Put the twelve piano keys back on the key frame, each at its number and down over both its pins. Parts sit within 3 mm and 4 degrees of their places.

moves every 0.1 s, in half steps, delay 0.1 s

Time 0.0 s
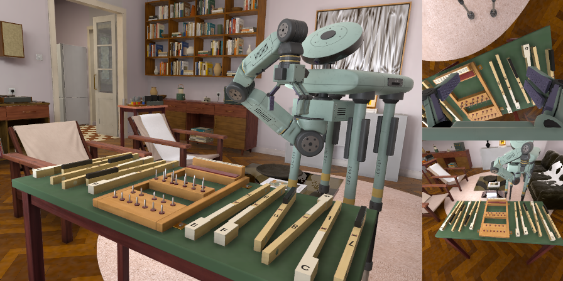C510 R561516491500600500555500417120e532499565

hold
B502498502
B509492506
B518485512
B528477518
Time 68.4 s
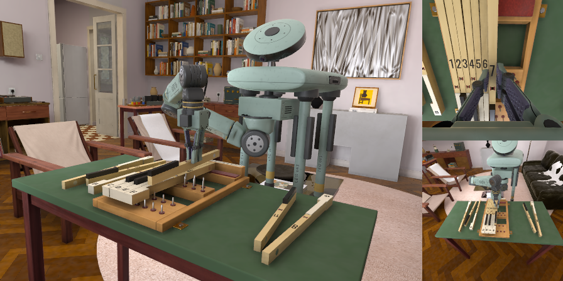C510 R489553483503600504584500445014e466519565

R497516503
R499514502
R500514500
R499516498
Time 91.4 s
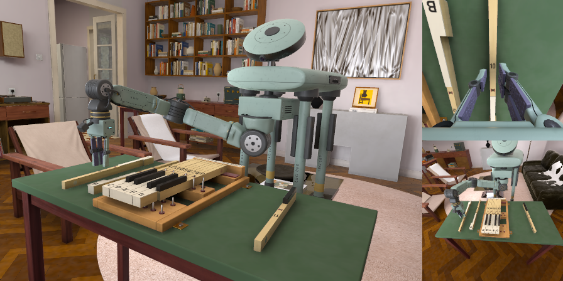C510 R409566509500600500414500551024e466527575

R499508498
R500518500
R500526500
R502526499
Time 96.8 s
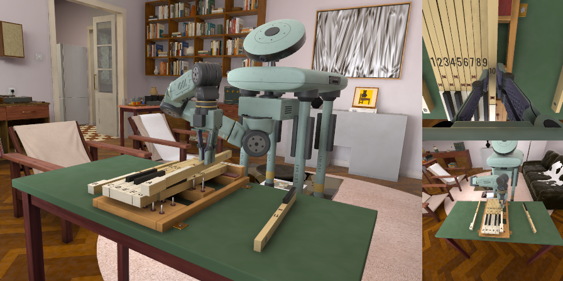C510 R499551476502600504584500446014e466516554

R499516502
R499516504
R499514504
R499514502
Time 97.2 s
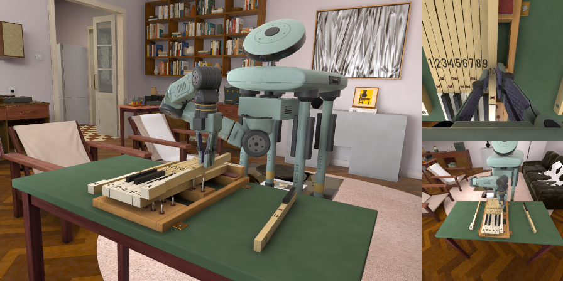C510 R499554476502600504584500445014e465518555

R500514500
R500516500
R500520500
R500526500
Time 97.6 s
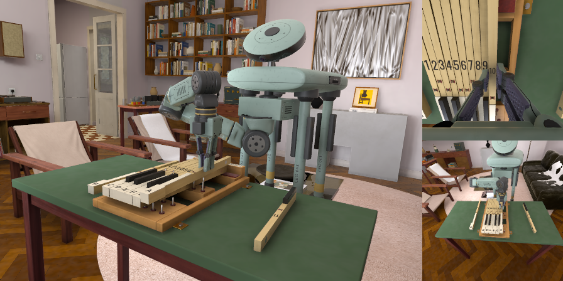C510 R499557476502600503584500445014e465519555

R500522500500502500500
R500514500
hold
hold
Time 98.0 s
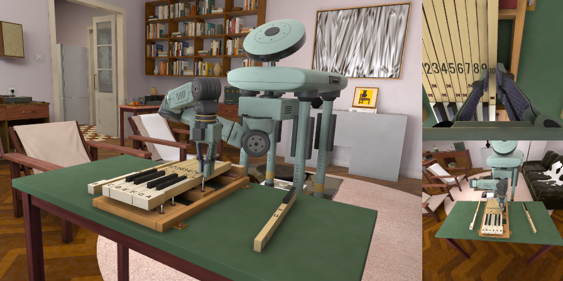C510 R499561477502600504583500445014e464522556

hold
R500500500500500500510
hold
hold
hold
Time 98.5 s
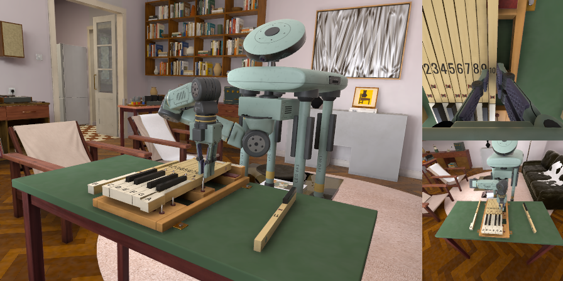C510 R499561477502600504583500445020e464522556

hold
hold
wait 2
R499496498
R503488497
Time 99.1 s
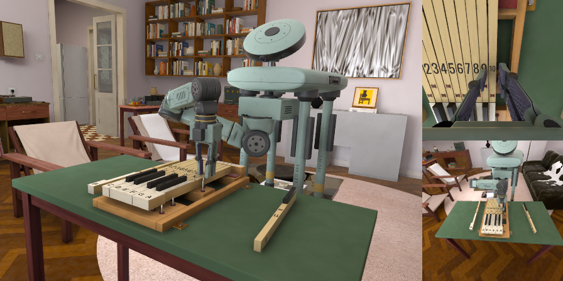C510 R499561477502600504583500445024e464522556

R512474486
R525464474500498500500
R548468450498496501500e515464439
R565478430498496501500e521462416
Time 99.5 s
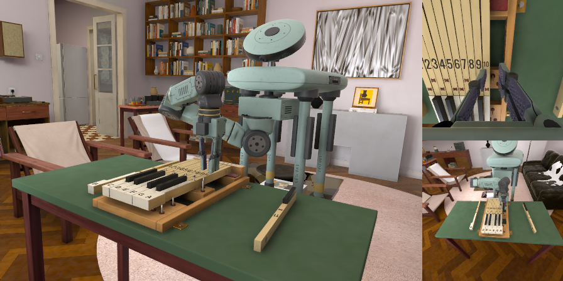C510 R502556473502600504584500446024e465519552

R580490413498496501500e529466395
R590496402498494501500
R592502402496494501500e538492378
R593504401496494501500e541514371
